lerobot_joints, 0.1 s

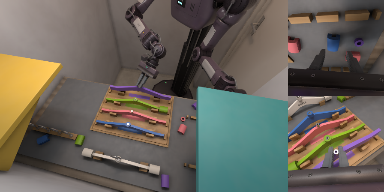R joints 51 10 -79 92 -23 -73 -86, 537 124 1011, 73 15 -67, 20 -98 0, 11. L joints 5 -11 56 111 0 -84 155, 368 533 938, 34 22 -91, -54 84 0, 52. Torso joints 851. Base. Camera 778 502 1595, -32 -44 -84, -81 59 -1
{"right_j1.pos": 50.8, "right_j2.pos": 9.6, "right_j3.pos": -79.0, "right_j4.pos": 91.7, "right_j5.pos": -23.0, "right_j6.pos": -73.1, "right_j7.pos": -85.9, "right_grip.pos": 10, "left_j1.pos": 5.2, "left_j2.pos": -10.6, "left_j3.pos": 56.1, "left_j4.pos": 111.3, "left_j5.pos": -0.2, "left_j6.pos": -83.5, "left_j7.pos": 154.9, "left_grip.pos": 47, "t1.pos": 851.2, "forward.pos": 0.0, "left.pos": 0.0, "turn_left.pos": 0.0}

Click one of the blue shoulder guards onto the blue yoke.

{"right_j1.pos": 50.8, "right_j2.pos": 9.8, "right_j3.pos": -79.0, "right_j4.pos": 91.9, "right_j5.pos": -23.0, "right_j6.pos": -73.1, "right_j7.pos": -85.9, "right_grip.pos": 0, "left_j1.pos": 5.0, "left_j2.pos": -10.7, "left_j3.pos": 56.0, "left_j4.pos": 111.5, "left_j5.pos": -0.2, "left_j6.pos": -83.5, "left_j7.pos": 154.9, "left_grip.pos": 47, "t1.pos": 851.3, "forward.pos": -0.1, "left.pos": 0.0, "turn_left.pos": 0.0}
